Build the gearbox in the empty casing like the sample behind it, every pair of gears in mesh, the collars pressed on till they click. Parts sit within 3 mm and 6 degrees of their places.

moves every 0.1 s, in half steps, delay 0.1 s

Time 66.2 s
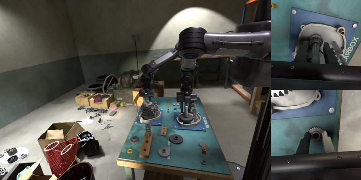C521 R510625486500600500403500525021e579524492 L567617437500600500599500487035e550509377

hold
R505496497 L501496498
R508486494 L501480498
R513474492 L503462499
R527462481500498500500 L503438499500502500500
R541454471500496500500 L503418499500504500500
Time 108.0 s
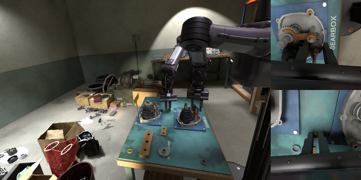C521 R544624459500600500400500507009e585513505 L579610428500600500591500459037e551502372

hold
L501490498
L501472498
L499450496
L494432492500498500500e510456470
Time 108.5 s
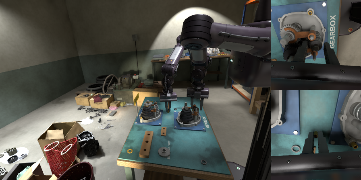C521 R544624459500600500400500507009e585513505 L579604427500600500591500459037e551498370

R503492499 L476440476500496500500e508460448
R503480499 L451468451500494500500e505482426
R494470494500502500500 L433498434500494500500e502498415
R480464483500508500500 L430516431500494500500e504508422
R475464460500512500500 L432526432500494500500e507514427
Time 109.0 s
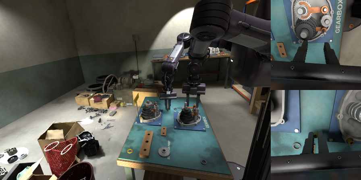C521 R542619457500600500401500510009e585510504 L565597414500600500593500463037e553493350

R481468435500512500500 L434530432500496500500e509518434
R493472418500510500500 L433530434499496502500e509518440
R504478409500510500500 L433532434499494502500e510516451
R515486408500512500500 L435534435500494500500e510534444
R524492411500512500500 L434534437500496500500e509544446
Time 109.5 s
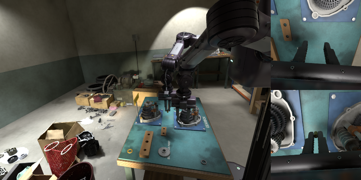C521 R541612435500600500402500521009e579510490 L546607396500600501595500468037e556499333

R534496414500510500500 L434534437499496502500e510542457
R543502419500510500500 L434532437499494502500e510540461
R549508434500512500500 L434530437499494502500e510536470
R548512455499512502500 L434530439499494502500e507538477
R537512476498508499500 L441526443500494500500
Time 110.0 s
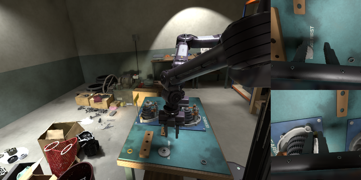C521 R551614415500600501405499532009e577514478 L527616378500600500596500473037e559510322

R518504491 L450518452500494500500
L468508469
L487502487
hold
hold
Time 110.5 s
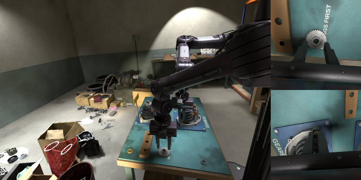C521 R553614414500600500406500533009e576515477 L519619370500600501597500475037e560512320

hold
hold
R501500503 L503496503
R503500503 L503496505
hold
R503498503
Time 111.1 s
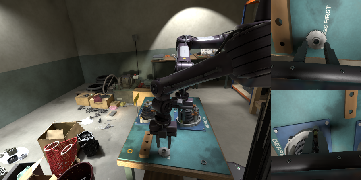C521 R553614414500600500405500533009e577515478 L519619371500600501597500475037e560512320

hold
hold
R502504501
R501510503
R503512503
R504510501
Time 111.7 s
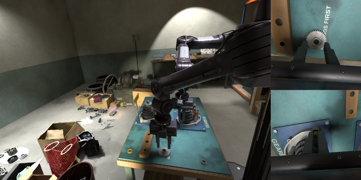C521 R553616414500600500405501533009e576516478 L519619371500600501597500475037e560512320

R502506501501500503500
hold
R501504503500500500500
hold
R501506503
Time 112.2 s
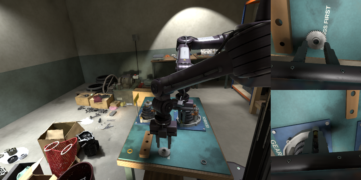C521 R553617414500600500405500533009e576516477 L519619370500600501597500475037e560512320

R502512501
R502518501
R502520501
R502524501
R502524501
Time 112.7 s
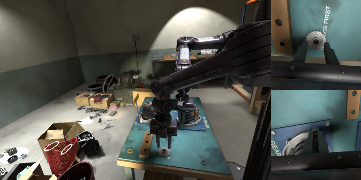C521 R553618414500600500406500533009e576517477 L520619371500600500597500475037e560512320

R503522503
R503518503
hold
hold
R501504503 L502510501500500500496
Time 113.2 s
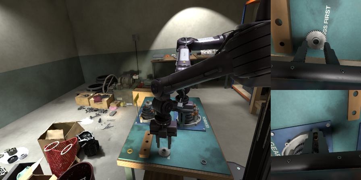C521 R553619414500600500405500533009e576518477 L520619371500600501597500475037e560512320

R502496501 L504520501
R502494501 L504522501
L504518501
L504510501
L504506499
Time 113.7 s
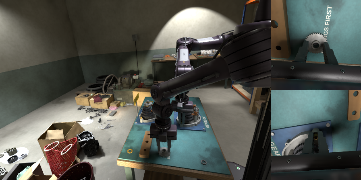C521 R553619414500600500405500533009e576518477 L520624371500600501597500475033e559515321

L502504501
hold
hold
hold
R502494501499500502532 L504498501499500502479
hold
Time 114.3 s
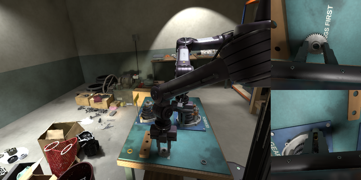C521 R553619414500600500405500533009e576518477 L520625371500600500597500475033e559515321

hold
R502494501500500500500
hold
hold
hold
